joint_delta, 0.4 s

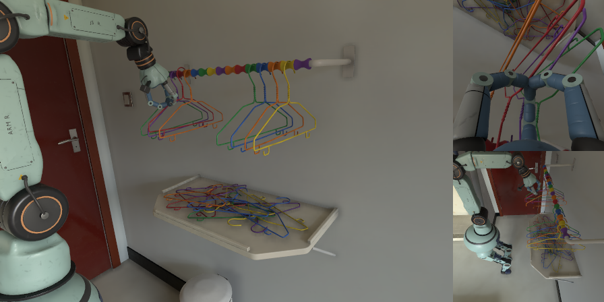R joints -6 -15 100 -1 59 -85, 428 42 399, 46 5 -88, -2 100 5, 0, tips 0 -8 132, 6 6 133, -5 6 132. Torso joints 247. Base. Camera -181 -710 490, 74 62 -27, 63 -78 -7

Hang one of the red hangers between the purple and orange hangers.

R501500515500483499510t500516487i481487478m519486478 B500500500
